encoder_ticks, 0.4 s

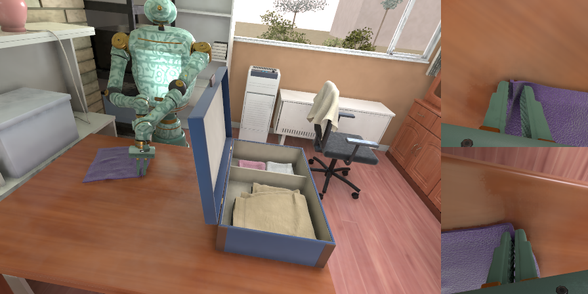R joints 37 6 -59 91 60 -113 73, 424 16 35, 20 9 -98, -42 91 0, 4. L joints 68 -8 -67 15 61 -61 -112, 658 99 16, 35 3 -93, 36 -93 10, 16. Torso joints 360. Base. Camera 1462 524 709, -85 -8 -52, -14 99 9
2471,2111,1377,3088,2727,761,2874,4,2818,1961,1288,2222,2739,1357,771,16,360,0,0,2048

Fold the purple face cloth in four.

2472,2111,1378,3088,2729,763,2872,1,2824,1938,1292,2175,2741,1391,741,8,360,0,0,2048
